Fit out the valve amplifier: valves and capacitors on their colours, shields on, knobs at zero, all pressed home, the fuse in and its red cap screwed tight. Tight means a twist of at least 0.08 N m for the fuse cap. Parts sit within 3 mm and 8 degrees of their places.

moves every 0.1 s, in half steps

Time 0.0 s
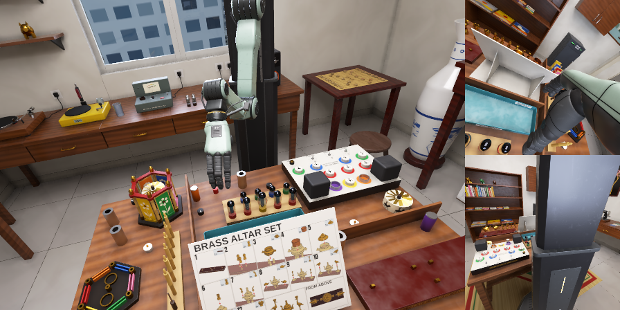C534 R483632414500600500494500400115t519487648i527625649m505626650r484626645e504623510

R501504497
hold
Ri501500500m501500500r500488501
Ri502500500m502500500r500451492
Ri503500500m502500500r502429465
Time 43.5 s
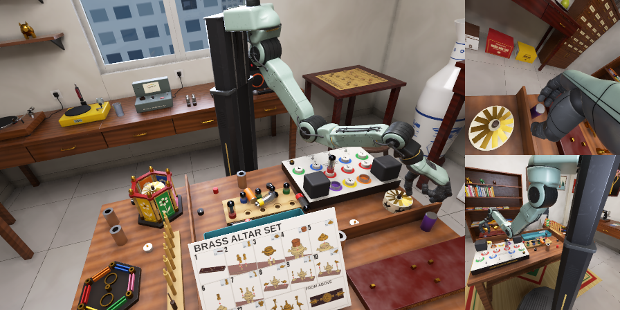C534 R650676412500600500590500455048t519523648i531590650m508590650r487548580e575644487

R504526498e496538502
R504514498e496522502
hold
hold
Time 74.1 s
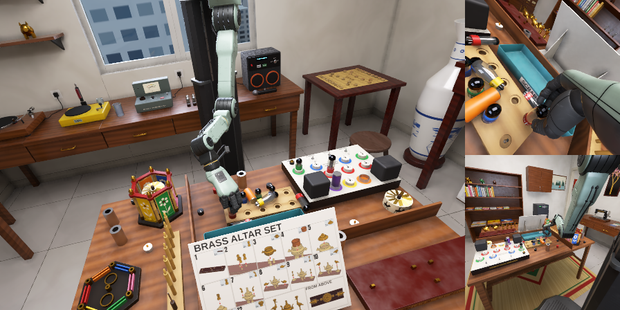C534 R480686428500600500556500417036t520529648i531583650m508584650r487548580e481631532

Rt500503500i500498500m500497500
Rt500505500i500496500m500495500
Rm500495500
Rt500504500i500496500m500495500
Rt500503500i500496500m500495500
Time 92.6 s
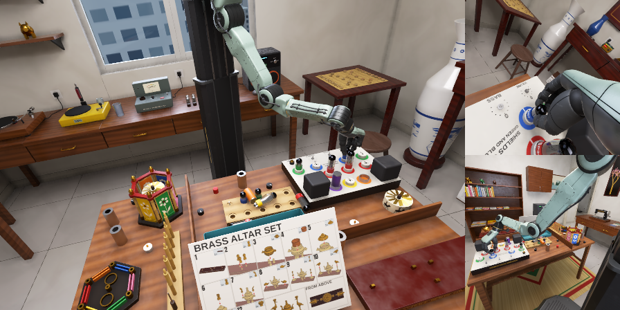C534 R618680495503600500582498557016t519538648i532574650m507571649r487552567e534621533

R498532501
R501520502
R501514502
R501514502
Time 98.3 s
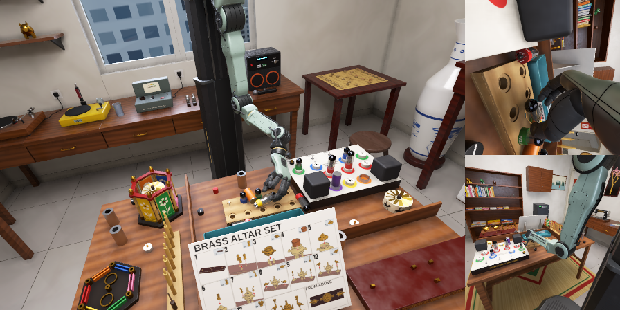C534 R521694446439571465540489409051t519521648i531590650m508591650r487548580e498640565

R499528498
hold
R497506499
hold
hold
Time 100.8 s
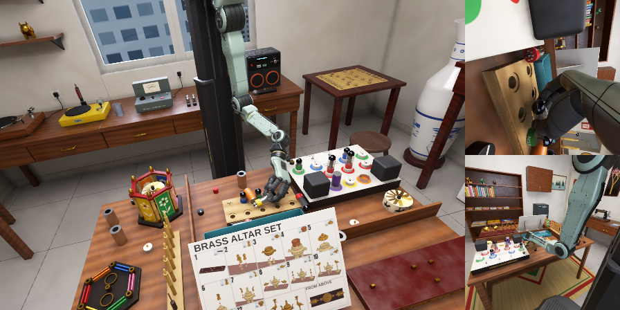C534 R521697446439571464541489409033t519528648i531578650m508581650r487548576e498640565

R499488498r500500497
R499470498r500500497
R498450496503500496500r500500497
R497438495504500491500r500501497
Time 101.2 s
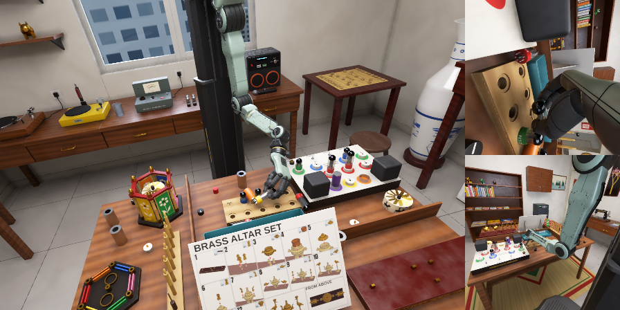C534 R521690446440572465541489409033t520528648i531578650m508581650r487548573e497640566

R498450492509500482500t501515497i499493498m499493497r500501497
R499470489514500475500t502517496i499492498m499492497r500501497
R501482488515500469500t502518496
R501490488516498467500t502519496i499490498m500491498r500501498
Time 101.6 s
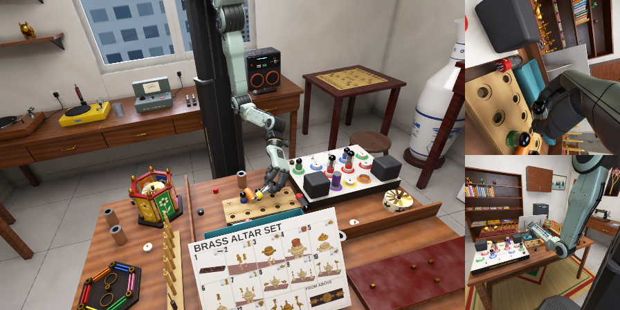C534 R522682445455585472539490408032t520528648i531578650m508581649r487549569e497640565

R498496488516498467500t501519496r500502499
R498496488516500467500
R500498487516500467500
R500498487516500467500
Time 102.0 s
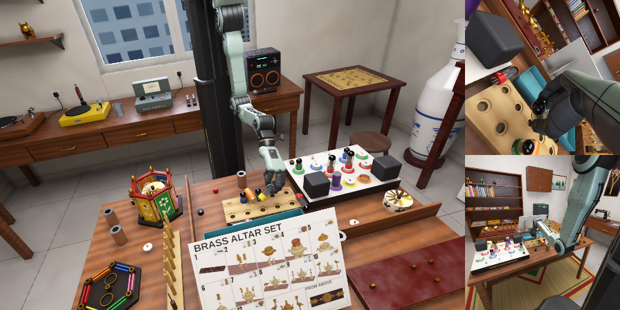C534 R523681443479596483538492408032t520528648i531577650m508581650r487551568e496640560

R498500488516500467500
R500500487516500467500
R501500486516500467500
R501500486514500467500
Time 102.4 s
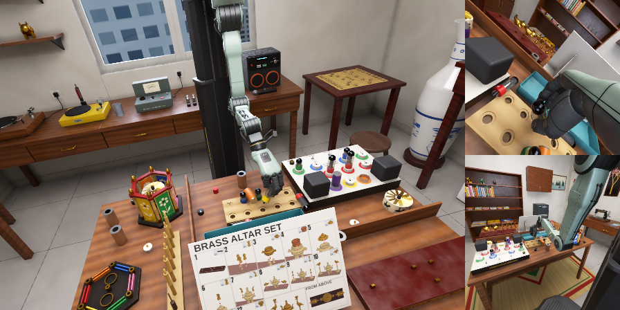C534 R524680441504600495536494407032t520528648i531577650m508581650r487551568e494638553

R502502487517500468500
R502502487517500468500
R504504486516498467500
R504506486516498467500
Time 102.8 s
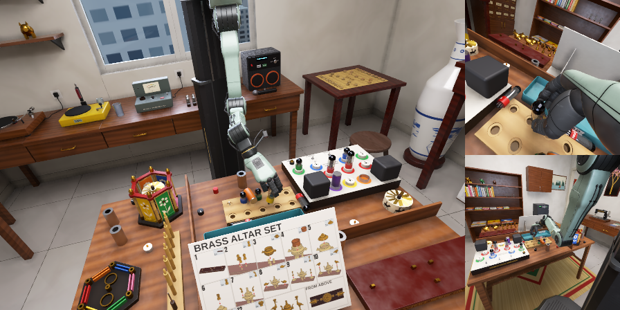C534 R525679439530595508535496407032t520528648i531577650m508581650r487551568e492636546

R504506486514500467500
R506510486514500467500
R504514486515500469500
R499516489515500472500
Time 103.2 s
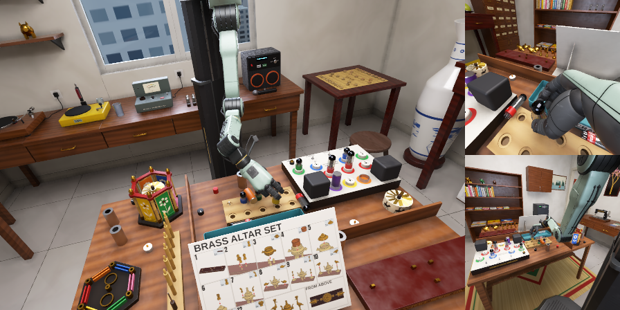C534 R527680438552583519535499406032t520528648i531577650m508581650r487551568e489633538

R498516492510500481500
R496516493506500490500
hold
R501506497500502500500
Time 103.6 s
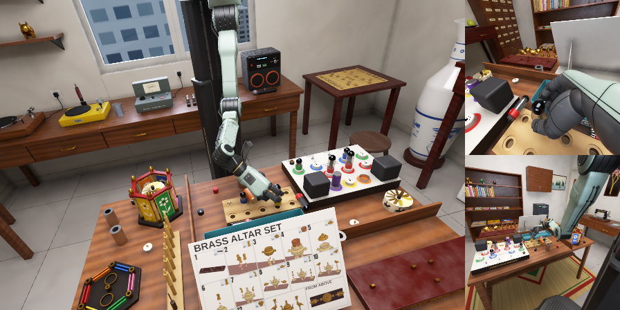C534 R526682437560576523536500407032t519528648i531577650m508581650r487551568e487632534

hold
hold
hold
hold
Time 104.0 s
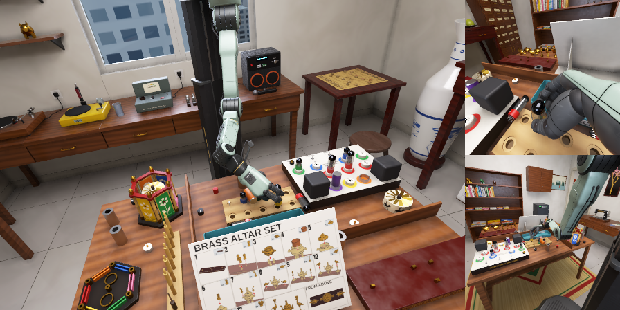C534 R527682437560577522535500406032t519528648i531577650m508581650r487551568e488632534

R500504496
hold
hold
hold
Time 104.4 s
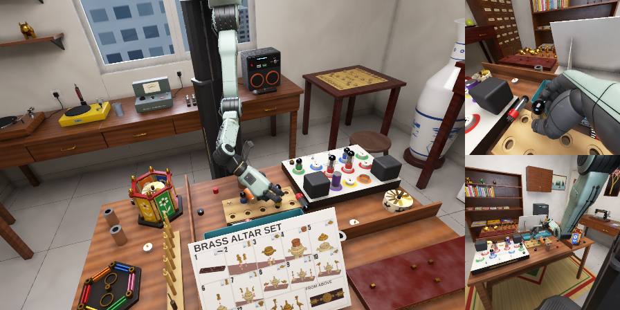C534 R527682437560577522535500406032t519528648i531577650m508581650r487551568e488632534

hold
R500504496504500503500
R500506496505500504500
R500510496
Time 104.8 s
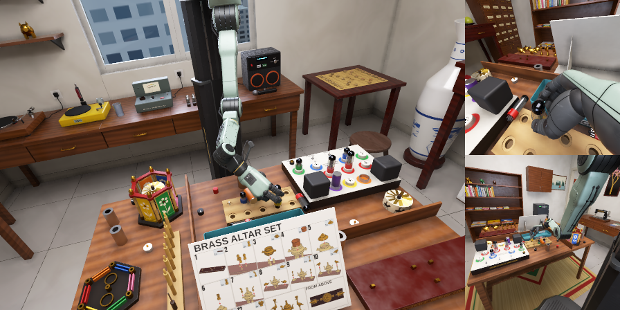C534 R527683436559577524535502406032t519528648i531577650m508581650r487551568e488632533

R501516497501500502500
R501518497
R501518497
R501516497
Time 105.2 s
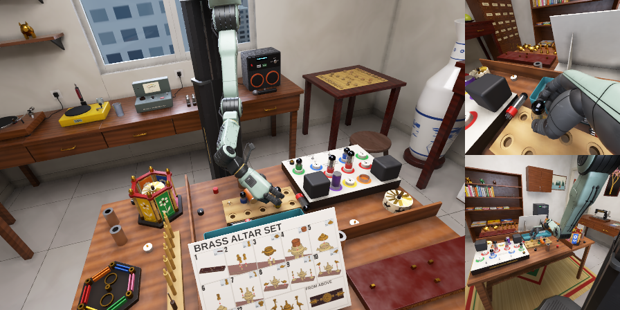C534 R527685436558578524535503406032t519528648i531577650m508581650r487551568e488631533

R501514497
R501510497
hold
hold
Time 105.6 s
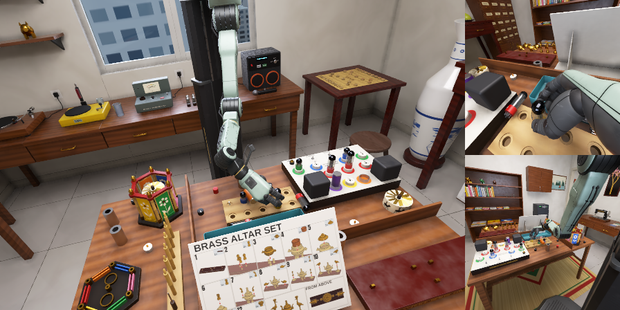C534 R527687436558578524535503406032t519528648i531577650m508581650r487551568e488631532

R499506498
R499508498
R501508497
R501506497
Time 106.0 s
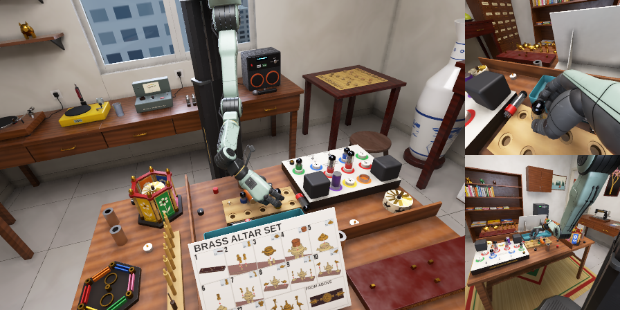C534 R527688436558578524535503406032t519528648i531577650m508581650r487551568e488631532

hold
hold
R501506497t501510498i499495498m500495498
R501508497t501500500i500499500m500499500
Rt500499500i500501500m500501500
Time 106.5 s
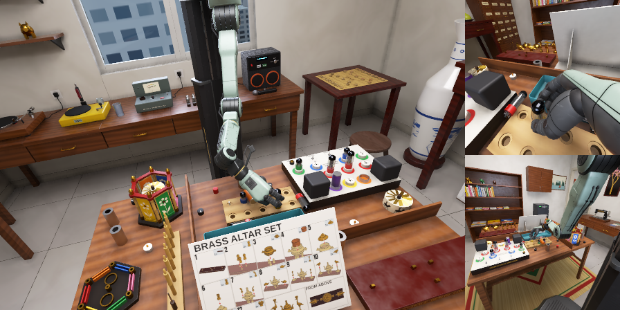C534 R527688436558578524535503406034t520527649i531578650m508581650r487551568e488631532

R502504499
Rt499500500i500501500m500501500
R501500497t499499500i500501500m500501500
R499488498t499495500i500505500m500506500r500500501
R501474497t500492500i499511500m500510500r500498505
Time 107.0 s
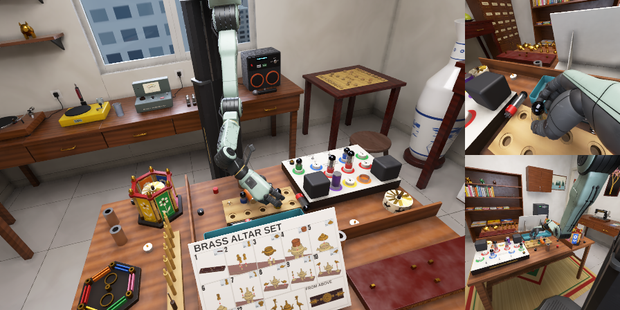C534 R527686437558578524535503406038t519525649i531580650m508584650r487551568e488631533

R501462497498500508500t500492500i499513500m500510500r500497508
R504456498495500516500t500496500m500506500r500497508
R506466499490500524500t500499500i500504500r500499506
R507482501488500529500t500501500r500500504
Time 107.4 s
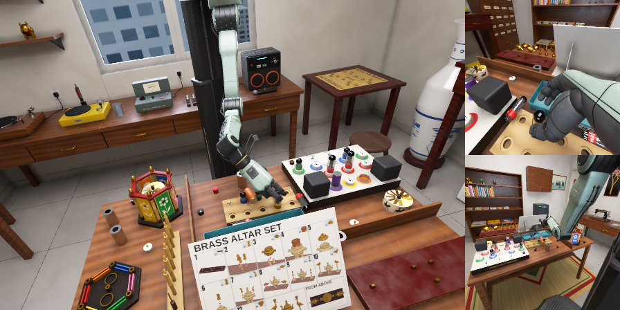C534 R527677436549585520534502406056t519518649i531593650m508593650r487548577e490633536

R508490502488500533500
R509490500486498534500t500501500
R509490500486498534500
R507490501486500534500
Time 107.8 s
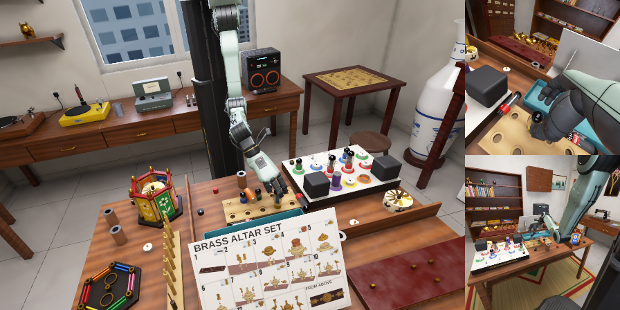C534 R528675437525596511534502406055t519519649i531593650m508593650r487548579e494635541

R507492501486500533500
R507494501486500530500
R506496499492500523500
R504500498494500514500
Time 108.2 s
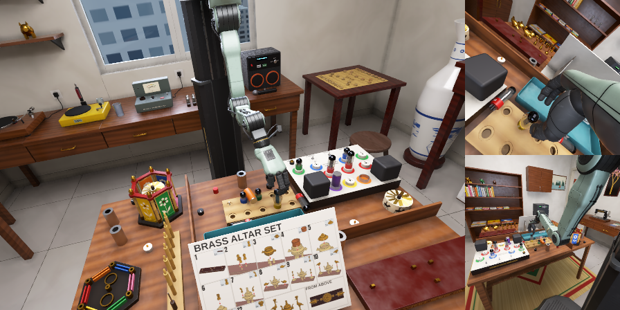C534 R528673437503600501533500406055t519519649i531593650m508593650r487548579e497636544

R501502497498500508500
hold
hold
hold
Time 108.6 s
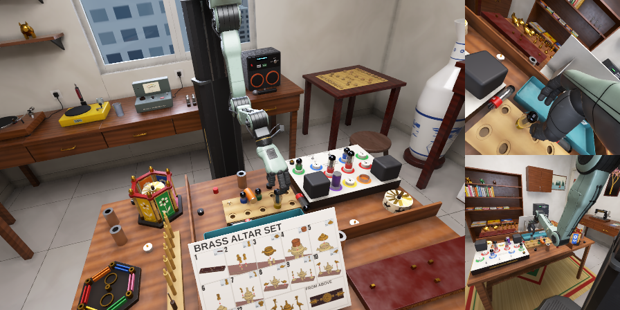C534 R528672437500600500533500406055t519519649i531593650m508593650r487548579e498636545

R499514498t500502500i500497500m500497500
R500524500t500505500i500494500m500494500
R500538500i500494500
R501546497t500505500i500493500m500494500
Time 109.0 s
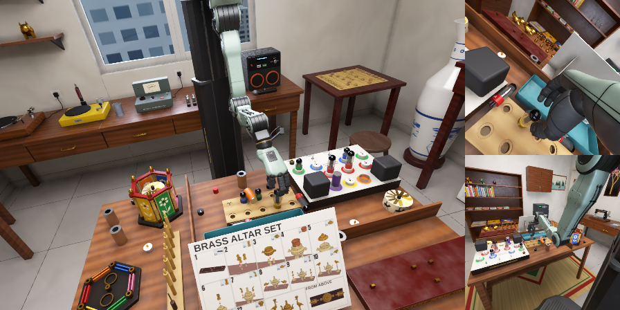C534 R528677438500600500533500406047t519523649i531588650m508588650r487548579e498636546

R500540496t500504500m500495500
R500530496t500504500
R499518498t500504500
Rt500504499i500497499m500497499
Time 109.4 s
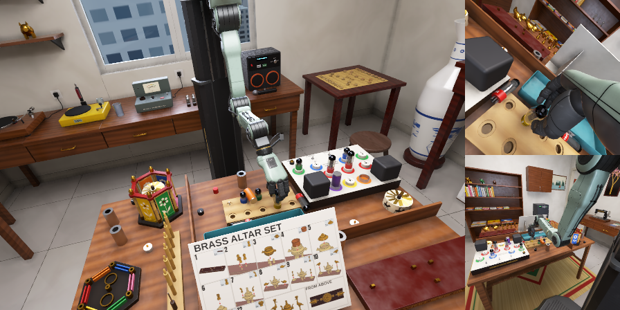C534 R528683438500600500533500406037t520527649i531583650m508584650r487548579e498636546

Rt500502500i500500499m500500499
hold
Rm500501500
hold
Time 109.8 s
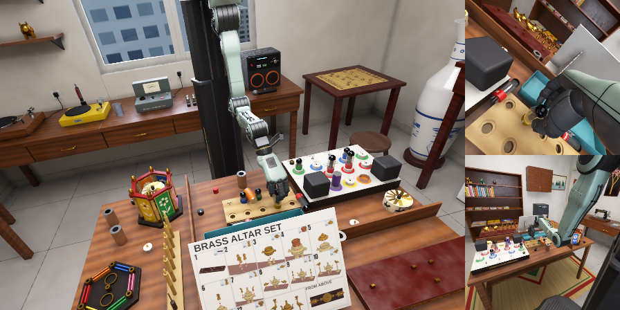C534 R528683438500600500533500406035t520529649i531583649m508583649r487548579e498636547

R503504496
R503504496
hold
hold
Rt500502500m500499500
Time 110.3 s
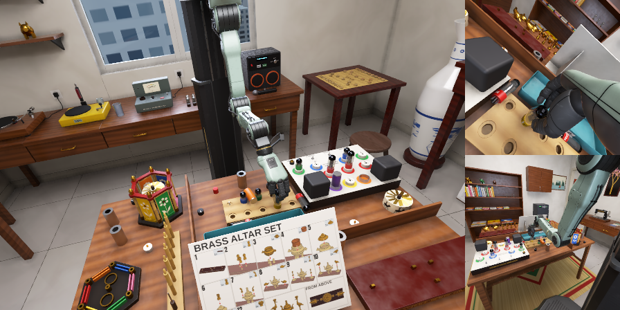C534 R528683437500600500533500406035t520529649i531583649m508583650r487548579e498636546

Rt500505500i500497500m500496500
R498504496t500505500m500496500
Rt500505500i500497500m500496500
Rt500505500i500497500m500496500
